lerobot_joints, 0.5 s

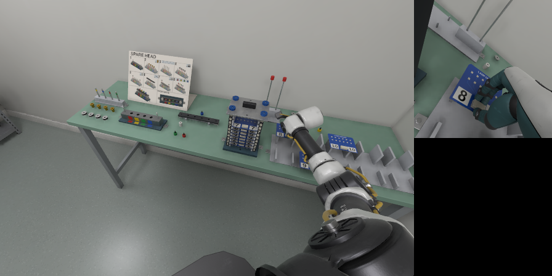R joints 16 49 62 26 -51 32, 447 -686 90, 3 -3 -100, 71 -71 5, 9, tips 15 32 124, 23 56 126, 7 57 125, -10 40 61, -21 39 56. Torso joints 413. Base. Head -28 45. Camera 67 -45 713, 62 -33 -71, -47 -88 0
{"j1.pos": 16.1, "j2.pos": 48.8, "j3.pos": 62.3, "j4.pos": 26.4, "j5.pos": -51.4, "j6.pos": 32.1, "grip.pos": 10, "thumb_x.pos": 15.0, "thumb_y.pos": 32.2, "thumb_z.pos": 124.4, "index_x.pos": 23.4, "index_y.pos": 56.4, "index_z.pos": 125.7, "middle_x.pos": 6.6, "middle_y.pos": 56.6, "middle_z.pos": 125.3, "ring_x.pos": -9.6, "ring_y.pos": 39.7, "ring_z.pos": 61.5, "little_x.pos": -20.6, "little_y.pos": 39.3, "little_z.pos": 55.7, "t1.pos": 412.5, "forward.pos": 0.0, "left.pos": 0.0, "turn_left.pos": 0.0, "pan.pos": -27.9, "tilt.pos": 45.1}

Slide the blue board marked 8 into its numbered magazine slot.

{"j1.pos": -6.5, "j2.pos": 59.9, "j3.pos": 90.1, "j4.pos": 26.3, "j5.pos": -58.2, "j6.pos": 58.2, "grip.pos": 0, "thumb_x.pos": 16.1, "thumb_y.pos": 47.1, "thumb_z.pos": 119.9, "index_x.pos": 21.9, "index_y.pos": 49.2, "index_z.pos": 123.3, "middle_x.pos": 6.1, "middle_y.pos": 49.9, "middle_z.pos": 122.5, "ring_x.pos": -9.5, "ring_y.pos": 40.6, "ring_z.pos": 57.5, "little_x.pos": -21.1, "little_y.pos": 40.3, "little_z.pos": 52.0, "t1.pos": 412.6, "forward.pos": 0.1, "left.pos": 0.0, "turn_left.pos": 0.0, "pan.pos": -27.9, "tilt.pos": 45.1}
